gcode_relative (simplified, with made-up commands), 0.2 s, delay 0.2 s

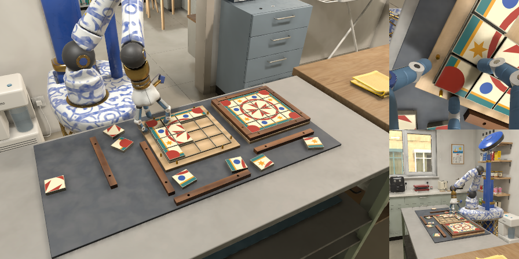R 335 164 43, 1 17 -98, 100 -1 1, 70, tips 0 -42 146, 37 22 146, -38 22 147. Base. Camera 1181 -119 680, -70 37 -61, 46 89 1

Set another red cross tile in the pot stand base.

G91 G1 X9.6 Y-26.9 Z5.5 A-0.7 B-0.9 C4.5 S68.8
